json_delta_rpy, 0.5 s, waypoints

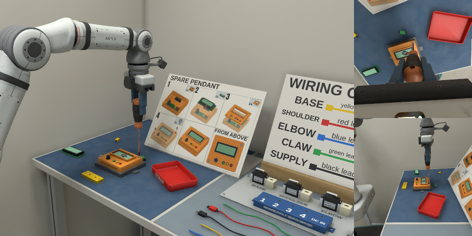R 625 -55 205, 0 0 -100, -29 -96 0, 31. Camera -247 -787 566, 79 52 -32, 56 -83 2

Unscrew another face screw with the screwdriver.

{"arm": {"position": {"x": -0.1, "y": 0.1, "z": 2.4}, "rotation": {"roll": 0.0, "pitch": 0.0, "yaw": -61.4}, "grip": 0.20}}
